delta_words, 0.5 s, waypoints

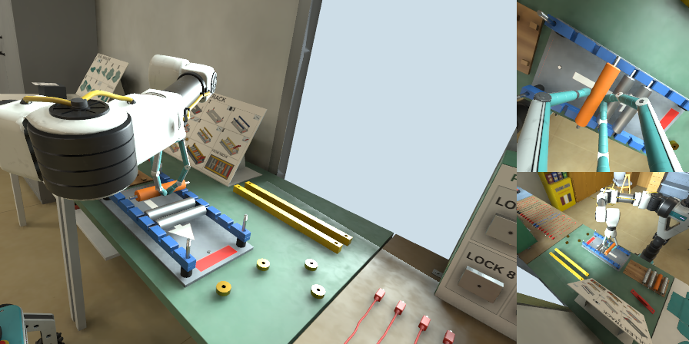R -187 374 681, 0 100 0, 74 0 -67, 16, tips 0 -33 199, 5 3 198, -3 3 199. Base. Camera 453, 6 38 92, 99 -16 0

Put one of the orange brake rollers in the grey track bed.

R down 10 tipnear 1 tipleft 1 open 5t500516497i482489491m519488490 B500500500
